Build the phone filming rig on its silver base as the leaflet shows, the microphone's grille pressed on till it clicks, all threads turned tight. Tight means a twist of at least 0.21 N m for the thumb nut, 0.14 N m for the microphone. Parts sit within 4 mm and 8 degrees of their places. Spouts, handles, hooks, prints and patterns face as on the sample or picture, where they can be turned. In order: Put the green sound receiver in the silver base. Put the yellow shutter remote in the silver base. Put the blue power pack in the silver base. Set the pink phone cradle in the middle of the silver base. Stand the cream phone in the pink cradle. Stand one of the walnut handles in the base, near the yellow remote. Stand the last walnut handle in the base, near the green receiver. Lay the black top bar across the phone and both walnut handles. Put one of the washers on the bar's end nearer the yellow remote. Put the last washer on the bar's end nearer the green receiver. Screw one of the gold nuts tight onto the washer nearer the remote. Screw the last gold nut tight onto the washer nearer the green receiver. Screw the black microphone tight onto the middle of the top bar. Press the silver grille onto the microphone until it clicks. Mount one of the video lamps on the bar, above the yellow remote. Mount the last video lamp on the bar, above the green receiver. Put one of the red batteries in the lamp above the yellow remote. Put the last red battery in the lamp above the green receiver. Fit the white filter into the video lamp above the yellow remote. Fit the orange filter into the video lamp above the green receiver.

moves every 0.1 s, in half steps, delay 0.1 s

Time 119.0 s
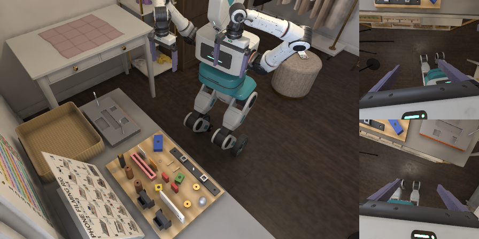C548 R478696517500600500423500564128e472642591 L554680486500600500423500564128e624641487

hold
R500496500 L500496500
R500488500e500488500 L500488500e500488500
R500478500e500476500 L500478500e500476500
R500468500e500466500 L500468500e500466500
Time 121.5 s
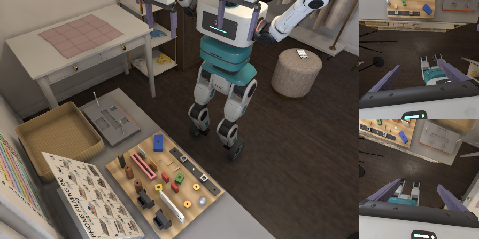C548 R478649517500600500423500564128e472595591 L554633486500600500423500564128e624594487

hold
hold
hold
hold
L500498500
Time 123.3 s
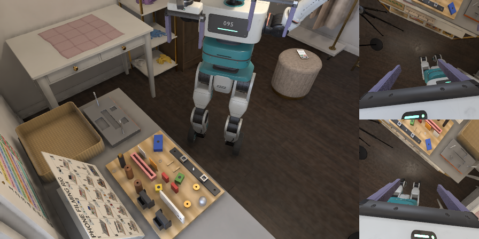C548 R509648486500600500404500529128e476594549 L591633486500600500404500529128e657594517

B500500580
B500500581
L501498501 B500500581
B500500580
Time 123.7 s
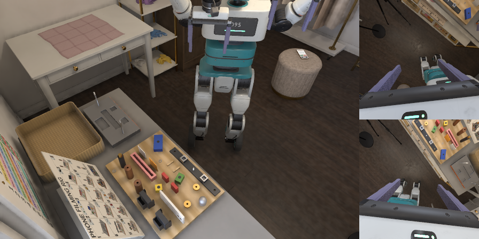C548 R534648474500600500400500504128e486594526 L613633494500600500400500504128e669594541

B500500579
L500500500 B500500576
B500500573
B500500569
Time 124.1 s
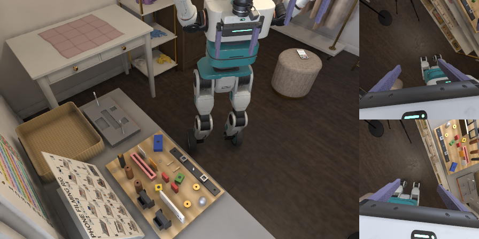C548 R559648468500600500402500481128e500594508 L632633507500600500402500480128e675594565

B500500564
B500500558
L499500499 B500500552
B500500545
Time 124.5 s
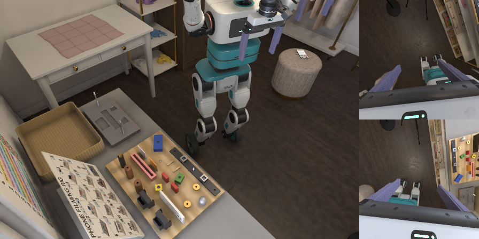C548 R581648468500600500407500462128e514594496 L644633520500600500407500462128e676594584

R497500500 B500500538
B500500530
B500500522
L499500499 B500500514
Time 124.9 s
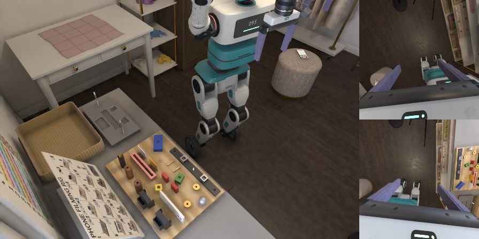C548 R592648470500600500412500452128e522594491 L650633528500600500412500452128e675594594

R499500499
B504500497
B511500488
B520500479
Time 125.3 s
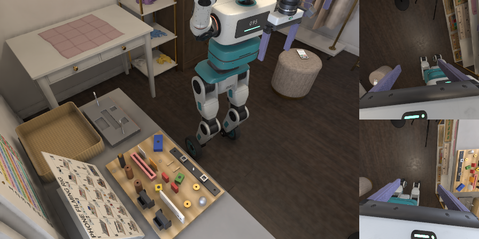C548 R593648469500600500413500452128e522594489 L650633528500600500413500451128e676593592

R501502496 B529499471
L500500494 B538499463
B545498455
B551498448
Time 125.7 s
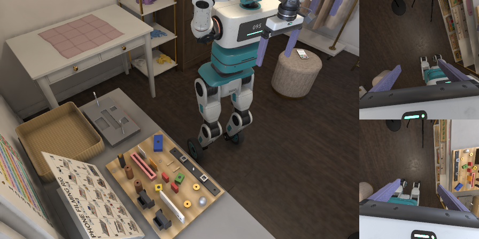C548 R590648457500600500409500459128e521594484 L652633511500600500409500459128e681593574

R497500497 B556497443
B561496438
B564496434
R499502499 B567496432
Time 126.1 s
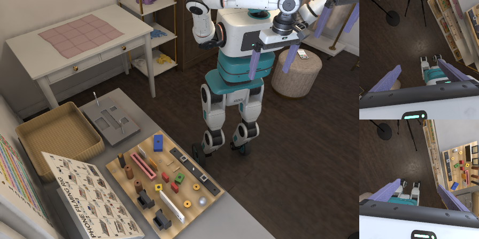C548 R577648430500600500403500478128e513594468 L648633471500600500403500477128e690593520

B568496430
B568495430
L497500500 B568495431
B566496433
